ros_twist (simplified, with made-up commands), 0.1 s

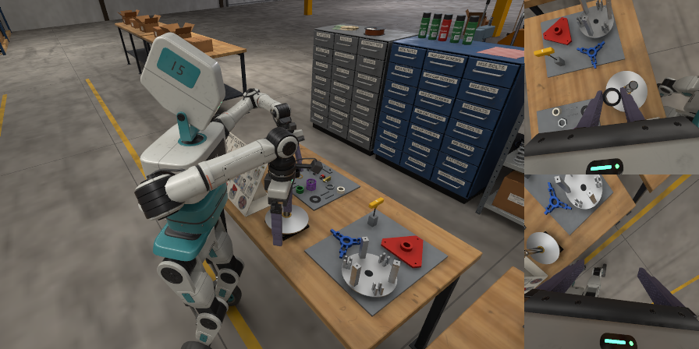R 446 -243 1185, 0 0 -100, 0 -100 0, 128. L 402 233 1052, 29 -30 -91, -73 -68 0, 41. Base. Camera 583 -875 1789, -24 80 -56, 97 26 -5

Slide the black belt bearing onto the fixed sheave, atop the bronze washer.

right_twist: {linear: {x: 0.000, y: 0.000, z: 0.000}, angular: {x: 0.00, y: 0.00, z: 0.00}}
right_gripper: {position: 0.128}
left_twist: {linear: {x: -0.077, y: -0.154, z: 0.002}, angular: {x: 0.01, y: -0.05, z: -0.26}}
left_gripper: {position: 0.030}
cmd_vel: {linear: {x: 0.000, y: 0.000}, angular: {z: 0.00}}
